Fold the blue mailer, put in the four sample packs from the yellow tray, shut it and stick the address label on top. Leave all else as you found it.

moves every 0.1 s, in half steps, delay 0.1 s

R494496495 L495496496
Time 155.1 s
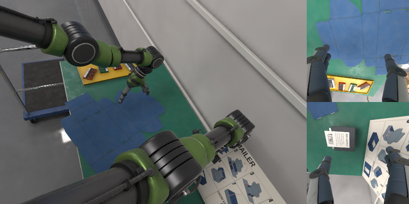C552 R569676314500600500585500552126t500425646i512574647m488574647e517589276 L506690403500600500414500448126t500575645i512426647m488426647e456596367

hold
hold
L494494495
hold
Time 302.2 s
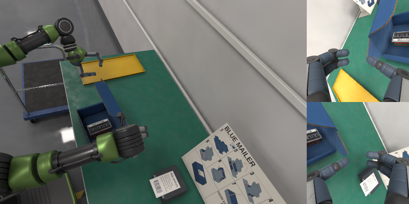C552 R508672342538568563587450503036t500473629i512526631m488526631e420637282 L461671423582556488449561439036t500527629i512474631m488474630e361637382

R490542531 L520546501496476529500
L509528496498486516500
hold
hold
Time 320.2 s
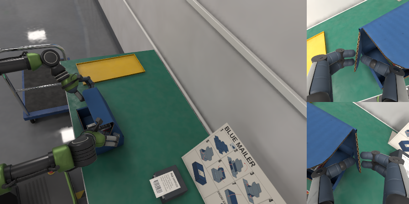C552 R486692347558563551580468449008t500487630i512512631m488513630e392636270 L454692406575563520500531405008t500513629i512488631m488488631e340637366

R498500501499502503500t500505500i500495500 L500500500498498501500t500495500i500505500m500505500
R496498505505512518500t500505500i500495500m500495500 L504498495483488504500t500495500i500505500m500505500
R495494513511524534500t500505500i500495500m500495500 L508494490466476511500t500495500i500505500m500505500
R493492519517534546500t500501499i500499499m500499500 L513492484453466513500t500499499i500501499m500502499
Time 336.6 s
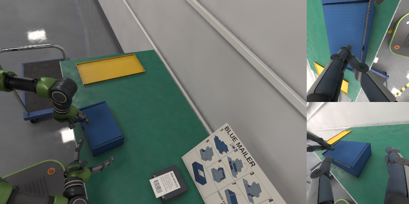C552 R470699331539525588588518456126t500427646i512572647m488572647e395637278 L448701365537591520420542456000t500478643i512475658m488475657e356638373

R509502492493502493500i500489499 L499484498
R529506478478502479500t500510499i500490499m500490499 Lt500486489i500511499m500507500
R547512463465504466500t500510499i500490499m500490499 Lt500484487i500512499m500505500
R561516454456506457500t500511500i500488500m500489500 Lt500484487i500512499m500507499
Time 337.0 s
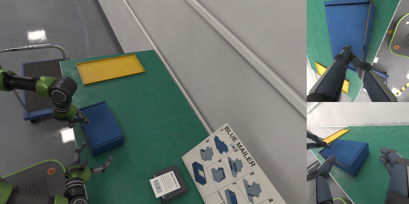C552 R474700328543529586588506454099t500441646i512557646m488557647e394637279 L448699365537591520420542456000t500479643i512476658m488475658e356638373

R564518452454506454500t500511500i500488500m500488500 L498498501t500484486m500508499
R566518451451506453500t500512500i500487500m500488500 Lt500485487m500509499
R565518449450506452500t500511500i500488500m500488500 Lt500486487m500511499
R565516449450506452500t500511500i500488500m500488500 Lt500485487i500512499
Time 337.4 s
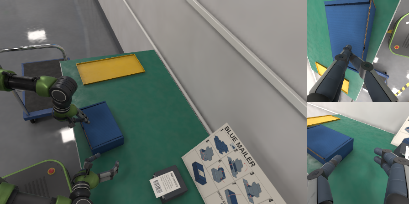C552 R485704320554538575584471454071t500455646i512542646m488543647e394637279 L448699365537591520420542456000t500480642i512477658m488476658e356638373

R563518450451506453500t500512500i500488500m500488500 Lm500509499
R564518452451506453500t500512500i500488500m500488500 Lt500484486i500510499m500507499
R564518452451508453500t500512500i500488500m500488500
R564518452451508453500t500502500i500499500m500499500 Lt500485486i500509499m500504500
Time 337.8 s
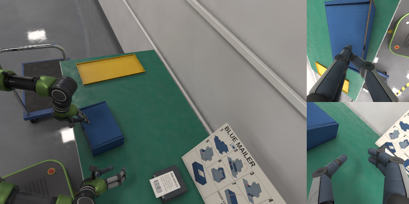C552 R497707311568540561569436466041t500470646i512527647m488528647e394637279 L448699365537591520420542456000t500480642i512477658m488477658e356638373

R563518450451508453500t500505498i500496499m500496499 Lt500485486m500508499
R563520450451506453500t500504500i500497500m500496500
R564520452451506453500t500504500i500497500m500497500 Lt500485486m500507499
R564520452453506452500t500507499i500495499m500494499 Lm500507499
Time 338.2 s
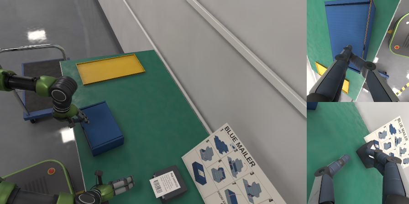C552 R507710304578537550551416482035t500473645i512525646m488525646e395637278 L448699365537591520420542456000t500481641i512478658m488478658e356638373

R564522452453508452500t500503500i500498500m500498500 Lt500485485
R563524450451508453500t500504499i500497499m500497499 Li500508499m500508499
R551518458459506460500t500499501i500500501m500500501
R531510474t500503500i500498500m500498500
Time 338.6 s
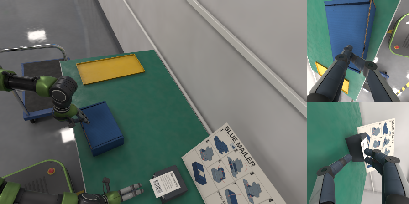C552 R518714296588526539527404504028t500477645i512523646m488523646e399637278 L448699365537591520420542456000t500482640i512478658m488479657e356638373

Rt500499501i500500501m500500501 Lt500485486
Lm500506499
hold
R497500499 Lt500485487i500506499
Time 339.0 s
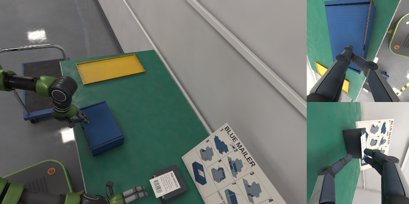C552 R520714294590524537522403509029t500477646i512523647m488523647e400637278 L448699365537591520420542456000t500482640i512479658m488480657e356638373

Rt500499500 Lm500506500
hold
Lt500485488
Lm500501500
Lt500485488m500502500
Lm500503500
Lt500485488
Lm500505499
hold
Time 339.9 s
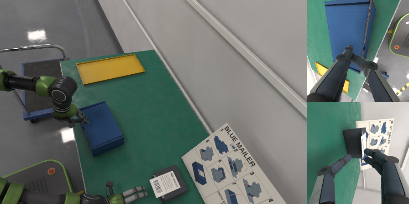C552 R520714294590524537523403509030t500476646i512523647m488523647e401637278 L448699365537591520420542456000t500483641i512479657m488479658e356638373

Lm500503500
Lm500505500
Lt500485489
R517498508t500502499i500498499m500498499
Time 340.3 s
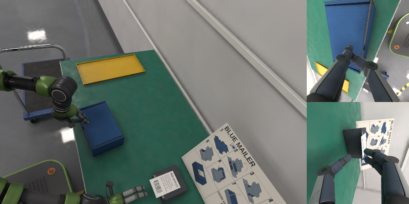C552 R520714294590524537523403509030t500476646i512523647m488523647e401637278 L448699365537591520420542456000t500483641i512479657m488478658e356638373

R552496523t500506498i500495499m500495499 Lm500507499
R571496534499502498500t500502500i500498500m500498500
R567496532t500506499i500496499m500496499 Lt500485488
R546496522t500500501i500499500m500499500
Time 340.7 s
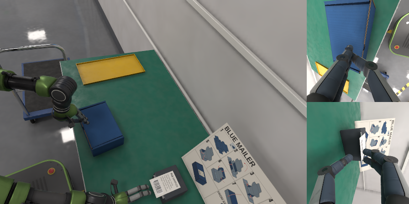C552 R529714298590524536522403509023t500480645i512520646m488520646e409638278 L448699365537591520420542456000t500483641i512479657m488479658e356638373

R524496510t500503499i500497499m500497499
R509496506t500498501i500502501m500501501
Rt500499501i500501501m500500501 Lt500484487
Ri500501501m500501501
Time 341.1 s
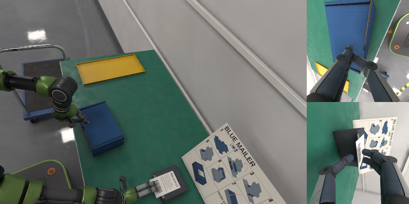C552 R532714299590524536522403509021t500481645i512519646m488519646e412637278 L448699365537591520420542456000t500483641i512479657m488479658e356638373

hold
hold
Rt500505500i500496500m500495500
Rt500506500i500495500
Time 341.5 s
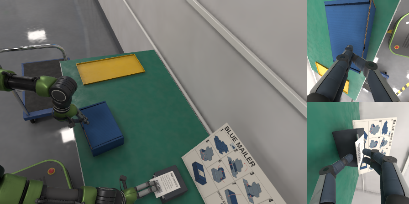C552 R532714300590524536522403509021t500481646i512519647m488518647e412637278 L448699365537591520420542456000t500483641i512479657m488479658e356638373

Rt500506500i500495500m500494500
Rt500506500i500495500m500494500
Rt500506500i500495500m500494500 Lt500484486
Rt500506500i500495500m500494500
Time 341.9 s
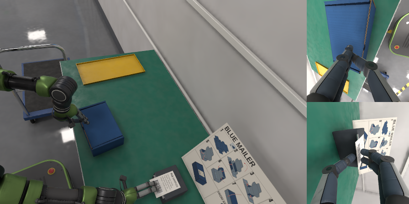C552 R532714300590524536522403509007t500488646i512513647m488511647e412637278 L448699365537591520420542456000t500483641i512479657m488479658e356638373

Rt500506500i500495500m500494500
Ri500495500m500494500
Rt500501500i500495500m500499500
Rt500505498i500498499m500496498
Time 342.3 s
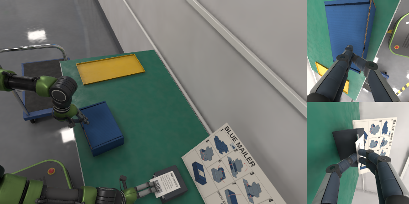C552 R532714300590524536522403509000t500492646i512508647m488508648e412637278 L448699365537591520420542456000t500483641i512479657m488479658e356638373

Rt500511495i500494497m500492496
Rt500516491i500490494m500487493
Rt500516491i500489494m500486493
Ri500488494
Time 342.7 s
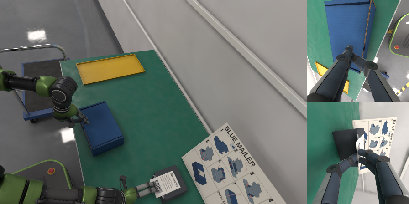C552 R532714300590524536522403509000t500494645i512507646m488507647e412637278 L448699365537591520420542456000t500483641i512479657m488479658e356638373

Ri500488495
R493492497
R489482495
R484476494m500486494
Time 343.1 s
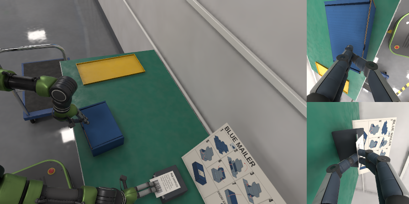C552 R532713300590524536522403509000t500495645i512507646m488507647e412638278 L448699365537591520420542456000t500483641i512479657m488479658e356638373

R480474492
R480470492 Lt500483486
R481470493500500500500
R476464490498500504500
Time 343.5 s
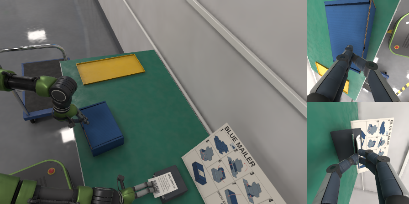C552 R529709298590524536522403509000t500495644i512507646m488507647e406638278 L448699365537591520420542456000t500483641i512479657m488479658e356638373

R468458488497500509500
R464448486496500512500
R464442486495500513500 Li500506499
R468438488495500513500
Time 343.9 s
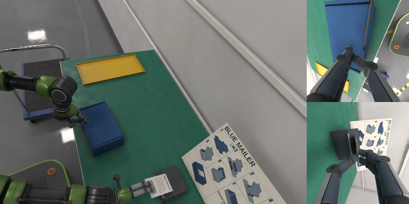C552 R523700296588531535529405512000t500495644i512507646m488507647e399637278 L448699365537591520420542456000t500483641i512480657m488479658e356638373

R473438489495500513500
R481454493495500511500
hold
R494490499
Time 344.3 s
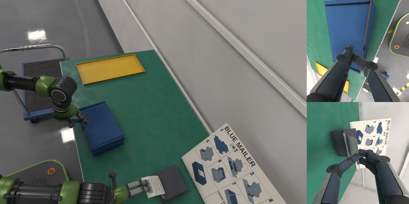C552 R521694295586537534534407514000t500495644i512507646m488507647e395637278 L448699365537591520420542456000t500483641i512480657m488479658e356638373

hold
Rt500513493m500485493
hold
hold
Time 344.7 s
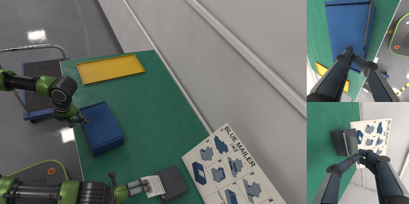C552 R520694295586537534535407514000t500495644i512507646m488506647e394637278 L448699365537591520420542456000t500483641i512480657m488479658e356638373

R478496525500498500500 L495498521491482497500t500483485
R457494551499496503500 L492496542479462495500
R440492572499494503500 L490496560473446492500
R434490581498492501500 L487496567468442492500
